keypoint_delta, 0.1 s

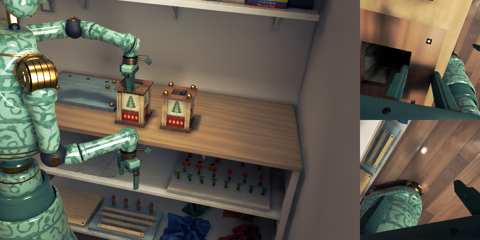R -163 945 1220, 0 100 0, 61 0 -79, 110. L -191 651 1524, 1 100 0, -20 0 -98, 39. Base. Camera 1625, 3 47 88, 100 -6 0

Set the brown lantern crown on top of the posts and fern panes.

R500500500 L500502500502499510498499490 B500500500
